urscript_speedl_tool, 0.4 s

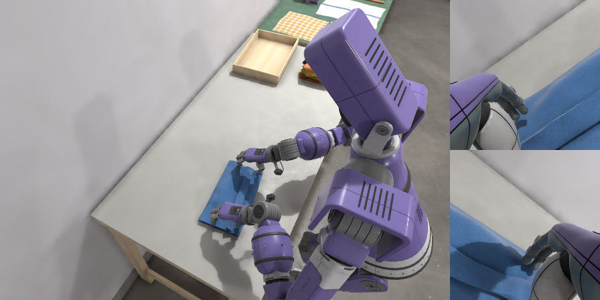R 93 1046 739, -14 99 6, -91 -16 39, 65, tips 15 7 124, 21 87 125, 4 87 125, -13 87 122. L 6 1046 517, -14 99 6, 91 15 -39, 65, tips 15 -7 124, 21 -87 126, 4 -87 125, -13 -87 122. Base. Camera 1091, 0 78 63, 100 0 0

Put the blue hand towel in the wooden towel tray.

speedl(in_tool([-0.002, 0.005, -0.010, 0.07, -0.01, 0.00]), a=5) # right
rq_move(83) # right
set_thumb([0.000, 0.000, 0.000]) # right
set_index([0.000, 0.000, 0.000]) # right
set_middle([0.000, 0.000, 0.000]) # right
set_ring([0.000, 0.000, 0.000]) # right
speedl(in_tool([0.001, -0.004, -0.009, -0.08, 0.01, 0.00]), a=5) # left
rq_move(82) # left
set_thumb([0.000, 0.000, 0.000]) # left
set_index([0.000, 0.000, 0.000]) # left
set_middle([0.000, 0.000, 0.000]) # left
set_ring([0.000, 0.000, 0.000]) # left
set_base([0.000, 0.000, 0.000])
